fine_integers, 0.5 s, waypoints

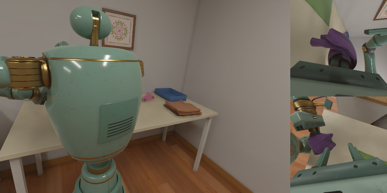R 478 60 310, -11 36 -93, 96 29 0, 60. L 384 65 231, 27 -91 -32, -20 -38 90, 4. Base. Camera -566 320 564, 64 -70 -31, -71 -70 11
47774,5999,30956,-16792,-22566,-3318,5958,38388,6495,23123,19181,-208,4001,395,0,0,0

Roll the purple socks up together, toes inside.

47793,5968,30953,-16790,-22566,-3319,5958,38383,6527,22732,19022,-3532,6359,0,3,10,0
